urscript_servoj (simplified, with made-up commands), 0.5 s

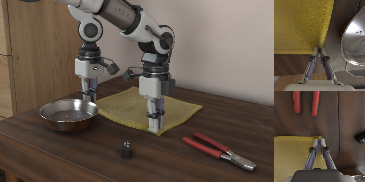R joints 87 -18 26 -6 -60 74, 704 -53 18, 5 -7 -100, -81 -59 0, 4. L joints 112 -16 89 14 -23 -53, 558 141 18, 0 0 -100, -81 -59 0, 6. Torso joints 330. Camera 475 -658 328, 26 91 -32, 96 -26 5
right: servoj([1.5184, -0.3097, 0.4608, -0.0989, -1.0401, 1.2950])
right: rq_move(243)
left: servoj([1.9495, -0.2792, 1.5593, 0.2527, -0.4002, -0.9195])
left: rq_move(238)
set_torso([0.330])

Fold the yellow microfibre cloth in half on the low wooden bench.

right: servoj([1.4904, -0.3098, 0.4082, -0.1119, -1.0676, 1.2977])
right: rq_move(240)
left: servoj([1.9429, -0.2752, 1.5515, 0.2473, -0.4011, -0.9177])
left: rq_move(251)
